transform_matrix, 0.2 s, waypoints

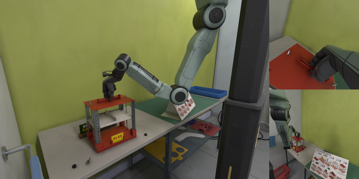R 499 337 280, 9 0 -100, 99 -14 9, 12, tips 19 37 148, 31 68 150, 8 68 150, -13 52 68. Base. Camera -204 792 528, 70 -67 -24, -70 -72 -2
matrix: 0.139 0.986 0.090 0.499 0.990 -0.140 0.005 0.337 0.017 0.089 -0.996 0.280; gripper: 0.012; thumb: 0.019 0.037 0.148; index: 0.031 0.068 0.150; middle: 0.008 0.068 0.150; ring: -0.013 0.052 0.068
base: 0.000 0.000 0.000

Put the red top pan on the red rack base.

matrix: 0.139 0.986 0.091 0.498 0.990 -0.140 0.005 0.336 0.018 0.089 -0.996 0.293; gripper: 0.023; thumb: 0.019 0.031 0.148; index: 0.031 0.077 0.150; middle: 0.008 0.077 0.150; ring: -0.013 0.051 0.071
